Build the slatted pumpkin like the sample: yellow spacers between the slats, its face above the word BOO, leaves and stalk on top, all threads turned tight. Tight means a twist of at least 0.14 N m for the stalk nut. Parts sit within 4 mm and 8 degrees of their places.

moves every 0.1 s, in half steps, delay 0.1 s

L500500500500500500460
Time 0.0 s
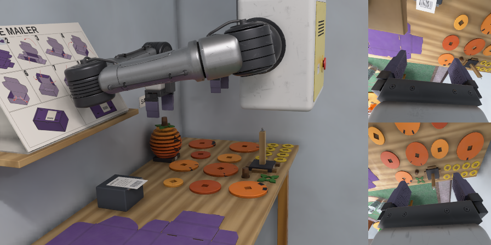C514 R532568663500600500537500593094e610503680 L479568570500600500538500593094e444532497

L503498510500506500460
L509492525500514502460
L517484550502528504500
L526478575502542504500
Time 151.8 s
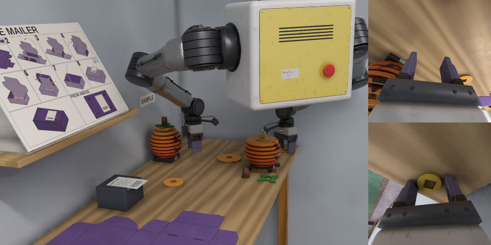C514 R605645696500600500453500589064e657557649 L505630666500600500524500403054e462539612

hold
hold
hold
hold
R496480499
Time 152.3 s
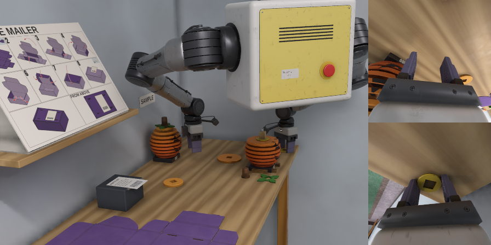C514 R605645696500600500453500589050e657557649 L505630666500600500524500403054e462539612

R487458496
R458450487500506500500
R424458476498512500500e472486518
R390466464498516500500e447494523
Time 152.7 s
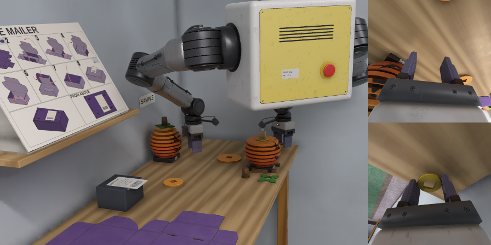C514 R600637694500600500456499590050e658554650 L505630667501600500524500403054e462539612

R374468460500518498500
R370468459500518500500
R370468459500518500500
R370468459500518500500
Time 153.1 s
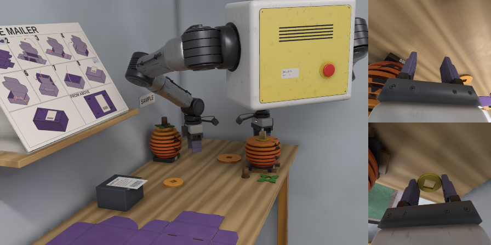C514 R574630686500600500468500595050e645554654 L504630666500600500524500403054e463539612

R372470460500518500500e405502512
R382472463500518502500e408498508
R397476465500516500500
R428490477500510500500
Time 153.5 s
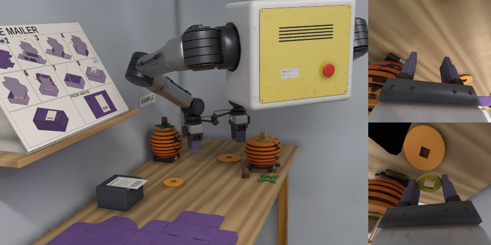C514 R549624678500600500480500598050e626555657 L504630666500600500524500403054e463539612

R460504487500506500500
R487508496
R498504498
hold
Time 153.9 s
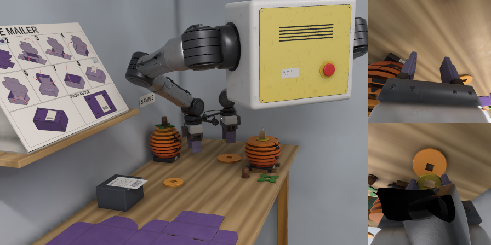C514 R541624675500600500484500599050e617556656 L505630666500600500524500403054e463538612

hold
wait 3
R500518500
R500538500
R500562498
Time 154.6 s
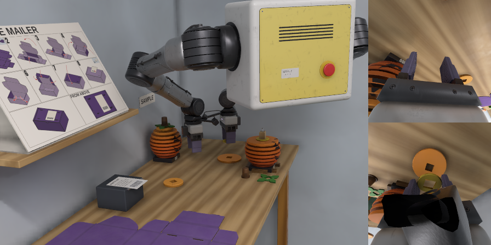C514 R541626676500600500484500599050e617556656 L505630666500600500524500403054e463538612

R500574498
R500568500
R500548500500500500510
R500524500
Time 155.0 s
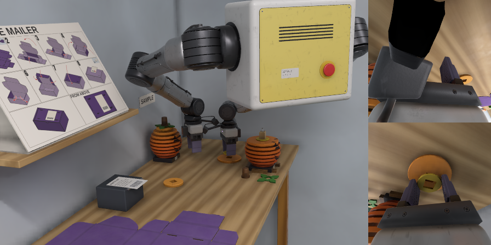C514 R541639675500600500484500599050e613563652 L504630666500600500524500403054e463538612

hold
hold
hold
hold
R506484503 L521506503
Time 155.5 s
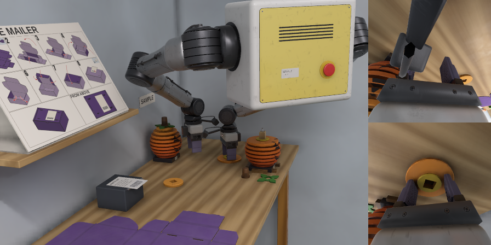C514 R541642675500600500484500599060e612565651 L505630666500600500524500403054e463538612

R517470506500498502493 L544514510
R548472512500494502500e551476520 L577524518
R573484519500490500500 L592528522
R573492517500488498500 L583526517
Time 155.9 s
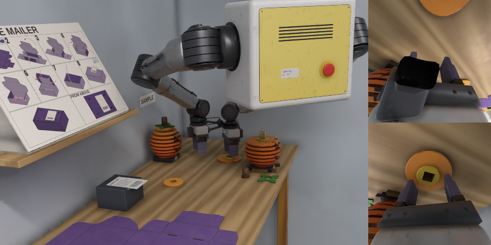C514 R545638676499600500482500598060e618562653 L512633668500600500524500403054e469542615

R554494511500490500500 L556518513
R525496505 L523510505
R508498503 L506502503e513498506
L500500500
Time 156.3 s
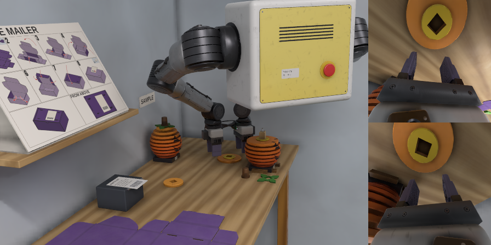C514 R557637679500600500476500597053e628560654 L525637671500600500524500403054e480547619

hold
hold
hold
hold
R498518500 L500516500
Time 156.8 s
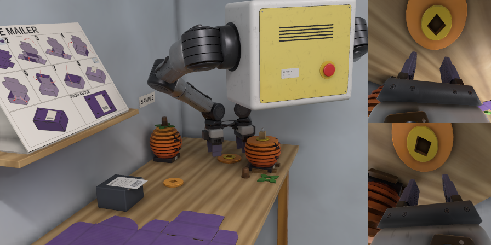C514 R557637679500600500476500597053e629560654 L525637671500600500524500403054e480546619

R498534498 L500534498
R499542496 L499544496
R499536496 L502536498
R494522499 L508522503
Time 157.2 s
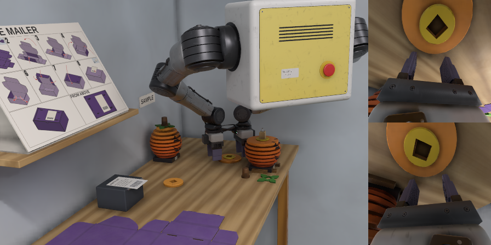C514 R557642679500600500476500597053e627563653 L525642671500600500524500403054e482550618

R486508498 L513506506
L511500505
L510500501500502500500
hold
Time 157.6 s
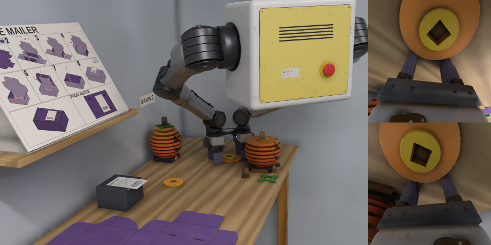C514 R556645679500600500476500597054e625564652 L526645672500600500525500403054e485552618

hold
R491482495 L510482499
R493460495 L512460498
R499430490500500502500 L518430496e475448511
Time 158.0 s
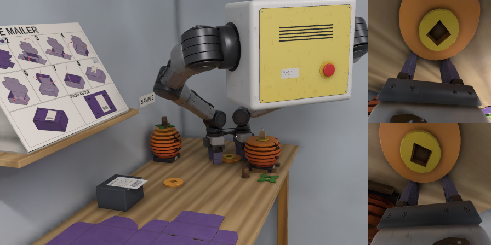C514 R556644679501600500476500597054e625564652 L526644671499600500524500403054e485552618

R506412485 L523412489500502498500e474434514
R515404476498502502500 L532404480e473432510
R520402467498502502500 L539404473499504496500e477432507
R524404465 L541404471
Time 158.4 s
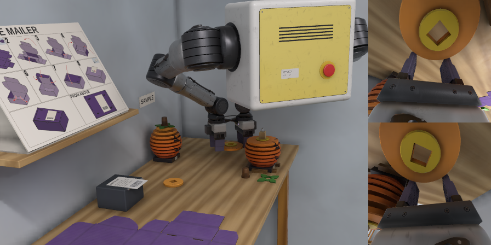C514 R558628676501600500477500597054e633556656 L529628669498600500524500403054e479540620

R524404465498502502500e550452510 L541404471499504496500
R527406462e549452508 L544406468500504498500
R533416457498502502500e553460501 L552416463500504498500
R547440443498502502500e561472492 L564440449499504496500
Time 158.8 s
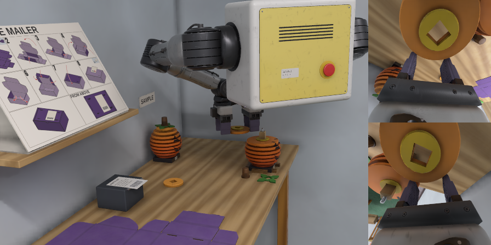C514 R565609669501600500479500598054e644547657 L535609663499600500522501402054e475527621

R558464432 L575464438499504496500
R563486425498502502500 L580486431499504496500
R561496429 L578494433500504498500e540498515
R547502443 L564500447500504498500e538498513
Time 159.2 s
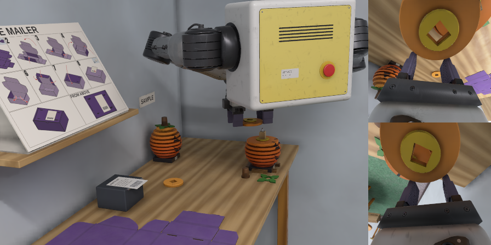C514 R577601657501600500481500598054e658543654 L547601651499600500520500402054e479521623

R531502460500500502500 L548500464
R511498478 L528498482
L515498494499502496500
R492498497499500504500
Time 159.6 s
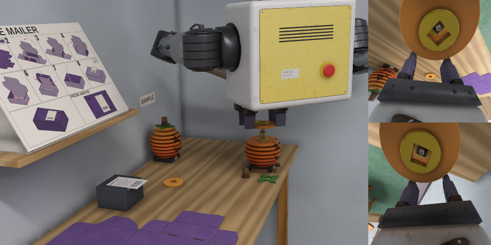C514 R586602649502600500482500598054e666543651 L556601643498600500519500402054e484521625

hold
hold
hold
hold
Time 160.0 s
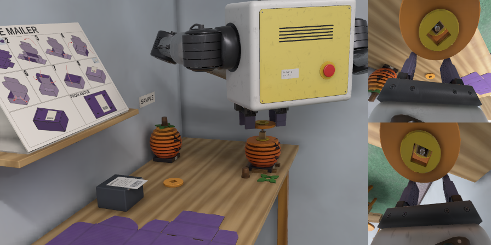C514 R586602649501600500482500598054e666543650 L556602643499600500519500402054e484521625

R492512499500498502500 L510510499
R494526499500496502500 L512524496501498496500
R494532497 L512532496
R494528497 L512530496
R492524497 L510526499500500498500
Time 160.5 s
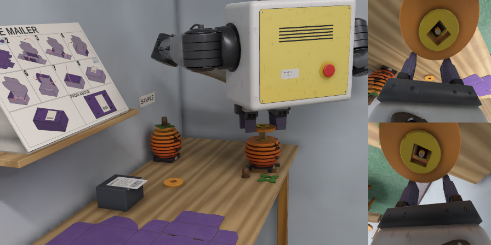C514 R586606649501600500481500598054e666545650 L556606643499600500520500402054e485524625

R492522499 L510522499
R492520499 L508520501
R492520499501498504500 L508518499
R492518497 L508518499
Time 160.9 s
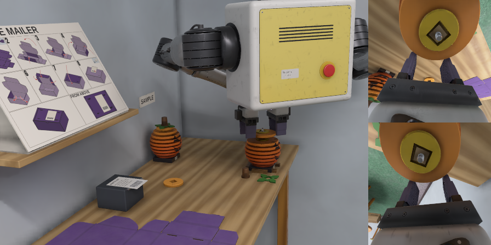C514 R586611649502600500481500598054e665547649 L556611643499600500520500402054e486528625

R492518497500500502507 L508518499499500496507
R496510499 L504510499
R500502500 L500502500
L500500498
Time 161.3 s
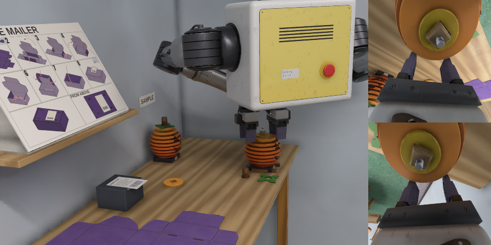C514 R586615649501600500481500598054e665549649 L556614643499600499520499402058e486531625

R502500500
hold
hold
hold
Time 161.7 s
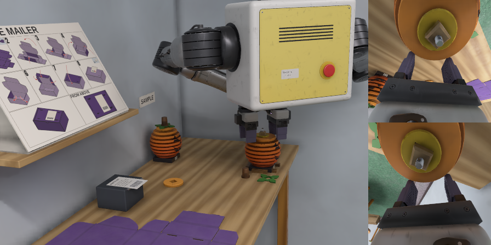C514 R586614649500600500480500598061e666549649 L556614642500600499520499402062e486531624

hold
R502482500 L494490501e496486501
R500464498498500502525 L486478500
R473448491499500506500 L472472504
R439446480499500508500e459488526 L456474506
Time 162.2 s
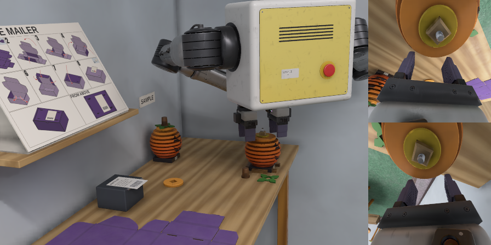C514 R587611649500600500480500598061e666547649 L555612643500600500520499402062e484528624

R405442468497500510500e430494535 L433478511
R388444464498502512500e412502536 L417484515
R378462461498502514500e399514531 L412486518
R375488458496502515500e392526522 L412486518
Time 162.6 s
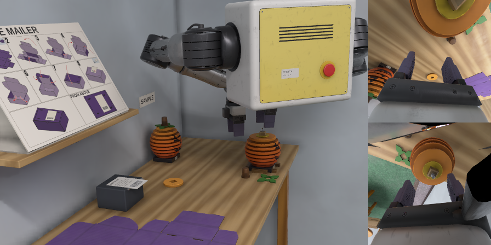C514 R570599643493600499481500598077e654546655 L543608645500600500520499402062e474524621

R375518458496502515500e390540508 L412484518
R380540459498502514500e395550496 L410484518
R382554461498502514500e399554485 L410484518
R384558461498502514500e402554476 L410484518
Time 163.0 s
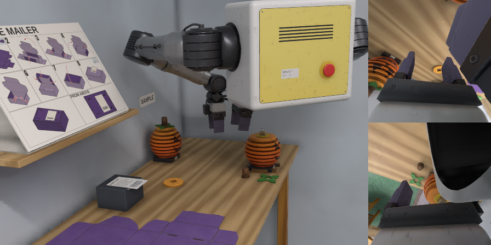C514 R544601635483598497482500598086e631553657 L524605648501600499520499402062e461520614

R384558461498502514500e405552470 L412484520502500502500
R384560463498502514500e405550464 L412486520
R384560463498502514500 L412484518
R384560463498502514500 L410484518
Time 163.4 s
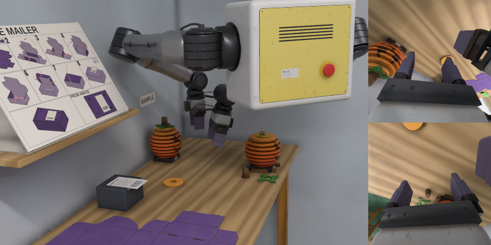C514 R520613627473596495484500599086e611564651 L506601652500600500520500402062e450517606

R384558463500502514500 L412484518
R386558462500502514500 L414486519e470490468
R392556464500502514500 L423486516e474490471
R403552470500502512500 L435488514e481494478
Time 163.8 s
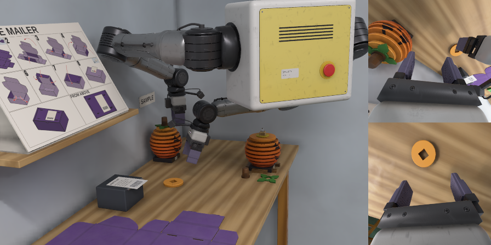C514 R496625618464593494485500599086e592572640 L487598656500600500520500402062e442515598

R435548480499502508500 L453492510500500500500e488494485
R466542490 L469496506e493498491
R492526499502500502500 L486496504
hold
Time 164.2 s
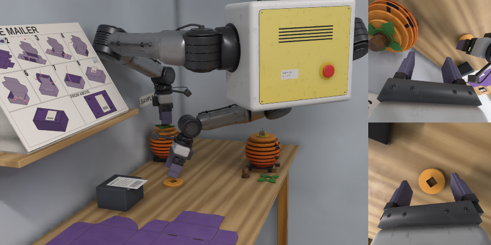C514 R481634613459591494486501599086e579577630 L476596658500600500520500402062e439514595

hold
hold
hold
hold
R500516502
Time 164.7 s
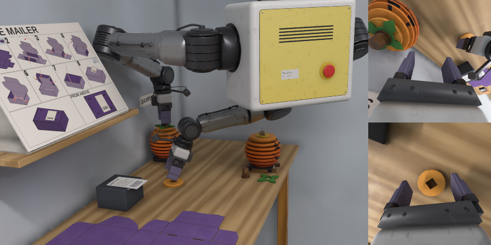C514 R481635613458591494486500599086e579577629 L476596658500600500520500402062e439514594

R500530502
R500536500
R500532500
R500520500
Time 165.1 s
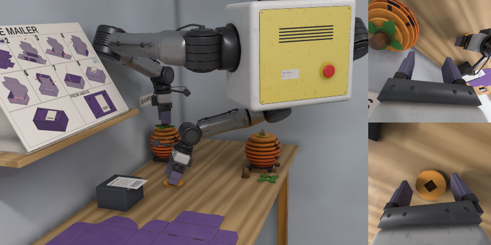C514 R481641614458591494486500599086e579579627 L476596658500600500520500402062e439514594

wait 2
R500500502500500500483
hold
R500502500
hold
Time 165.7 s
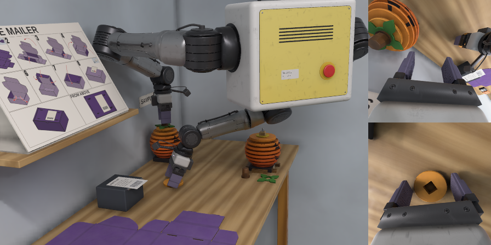C514 R481643614458591494486500599086e579579626 L476596658500600500520500402062e439514594

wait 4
R500500500500500500496
hold
hold
R502480502e504488512
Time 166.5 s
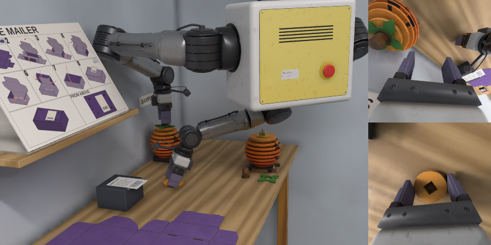C514 R481643614458591494486500599073e579580626 L476596658500600500520500402062e439514594

R508460503500498500500e511480525
R532442512500494500500
R559434521498488500500
R585430531498484500500
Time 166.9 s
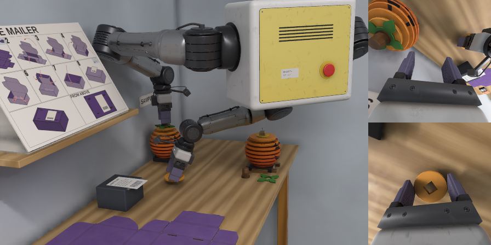C514 R483636614458591494484499599073e582577630 L476596658500600500520500402062e439514594

R595432534500482500500 L502500502
R601432535500480500500
R603430535500478498500
R603432535498480498500e598448556
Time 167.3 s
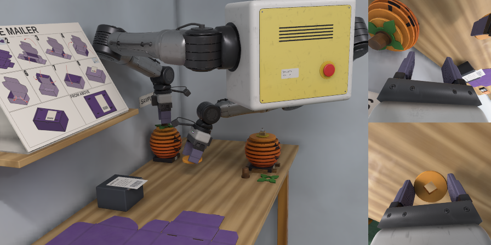C514 R502622621459590489473499596073e600571644 L476596658500600500520500402062e439514595

R601432535498480500500
R601432535500480500500
R603432535500478500500
R606436537500478498500
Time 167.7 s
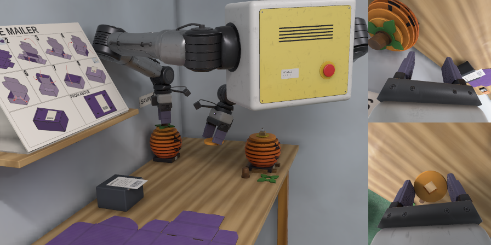C514 R523607628461591483459500591073e621560654 L476596658500600500520500402062e439514594

R608444538498480498500
R612460540498480500500
R616478539500478500500
R616500537500478500500
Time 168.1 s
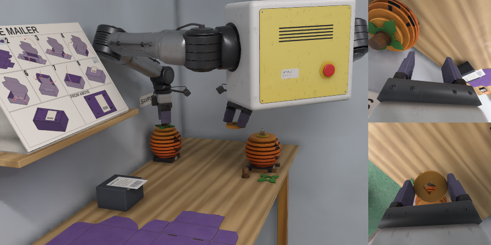C514 R545596636464591477447500585073e643550657 L476596658500600500520500402062e439514594

R603516535500482500500e593474474
R578520526500486500500e566482477
R551516520500490498500
R523508509
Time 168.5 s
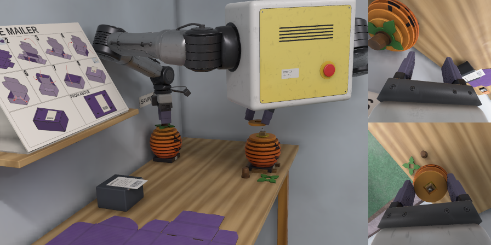C514 R566598643467590473436500577073e662545652 L476596658500600500520500402062e439514594

R506504503
hold
hold
hold
R500516500
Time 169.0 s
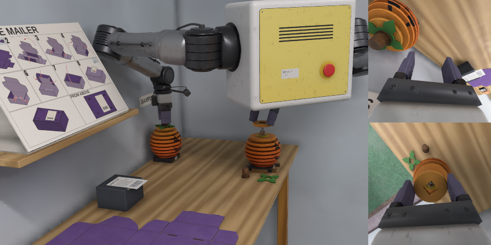C514 R569599644469591472434500575073e664545651 L476596658500600500520500402062e439514595

R500532500
R500538500
R500534500
R500528500
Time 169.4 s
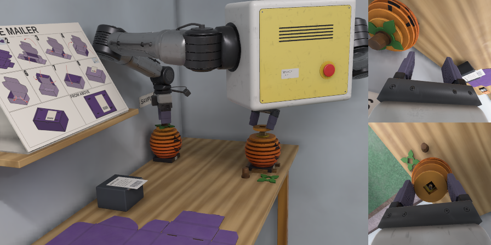C514 R569604644468591472434500575073e664547650 L476596658500600500520500402062e439514595

R500524500500500500513
hold
R500504500
hold
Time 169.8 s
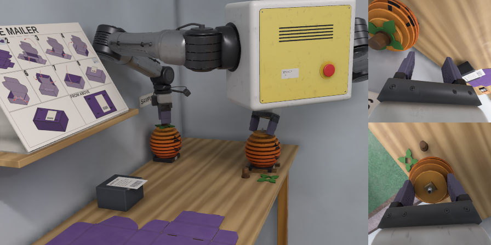C514 R569609644468591472434500575073e663550649 L476596658500600500520500402062e439514595

hold
hold
hold
hold
R502480500
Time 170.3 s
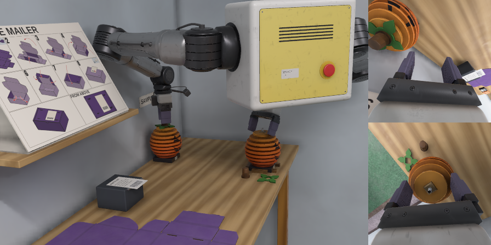C514 R569609644468591472434500575086e663550649 L476596658500600500520500402062e439514595

R506462497502502500500
R520454483504512498500
R538462463505522493496
R562480437507536489500
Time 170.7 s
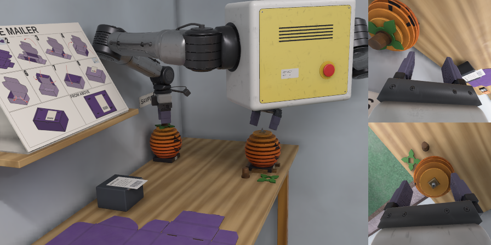C514 R572601642468592475438500579086e666547649 L476596658500600500520500402062e439514595

R578496421508546485500
R583510412508552481500
R575522414507556477500
R545548428505560475500
